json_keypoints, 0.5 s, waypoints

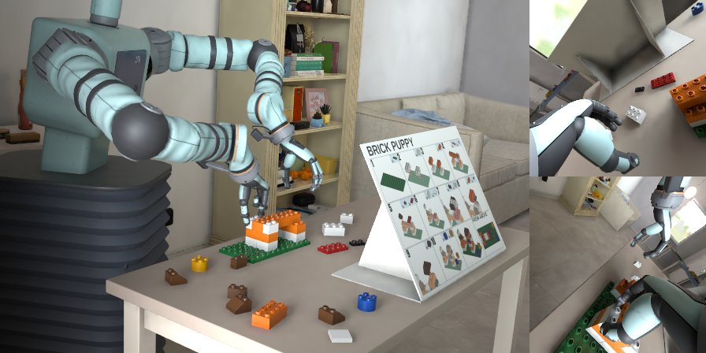R 422 -75 64, -1 0 -100, 52 86 0, 17, tips 12 19 104, 13 58 105, 6 38 52. L 500 105 101, 0 0 -100, -100 8 0, 46, tips 12 -10 104, 17 -68 105, 3 -68 105. Base. Camera 658 -1454 467, -15 96 -22, 99 17 5
{"right": {"points": [423.0, -74.7, 183.9, 412.6, -90.3, 64.0, 431.4, -59.0, 63.8], "thumb": [12.5, 18.9, 104.3], "index": [12.6, 58.2, 105.1], "middle": [5.5, 37.9, 52.4]}, "left": {"points": [500.1, 104.7, 221.4, 467.2, 107.4, 101.4, 533.0, 102.2, 101.4], "thumb": [12.3, -9.7, 104.0], "index": [17.3, -68.2, 105.1], "middle": [3.3, -68.4, 104.5]}, "base": [0.0, 0.0, 0.000]}

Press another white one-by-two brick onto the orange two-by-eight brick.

{"right": {"points": [430.6, -73.1, 208.5, 418.2, -91.9, 88.6, 441.1, -53.9, 88.4], "thumb": [12.4, 12.2, 104.4], "index": [12.8, 64.9, 105.1], "middle": [5.5, 37.4, 53.1]}, "left": {"points": [499.9, 104.7, 221.6, 467.2, 107.5, 101.6, 532.7, 102.3, 101.6], "thumb": [12.2, -9.7, 104.0], "index": [17.3, -68.3, 105.1], "middle": [3.2, -68.6, 104.6]}, "base": [0.0, 0.1, 0.000]}
